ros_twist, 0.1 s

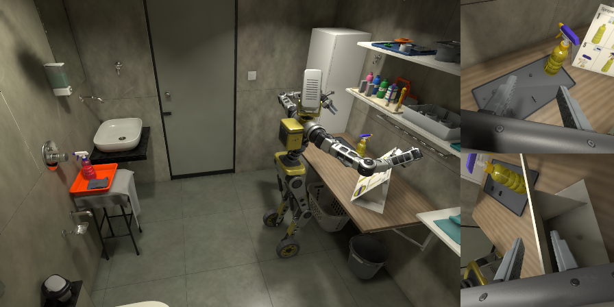R 476 -361 1074, 12 69 -71, 60 -62 -50, 40. L 433 256 1157, 57 -54 -62, -69 -73 0, 60. Base. Camera -823 -1462 2003, 18 82 -54, 98 -21 0

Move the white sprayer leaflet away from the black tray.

right_twist: {linear: {x: 0.003, y: 0.018, z: -0.020}, angular: {x: 0.00, y: 0.00, z: 0.00}}
right_gripper: {position: 0.040}
left_twist: {linear: {x: 0.000, y: 0.000, z: 0.000}, angular: {x: 0.00, y: 0.00, z: 0.00}}
left_gripper: {position: 0.060}
cmd_vel: {linear: {x: 0.000, y: 0.000}, angular: {z: 0.00}}
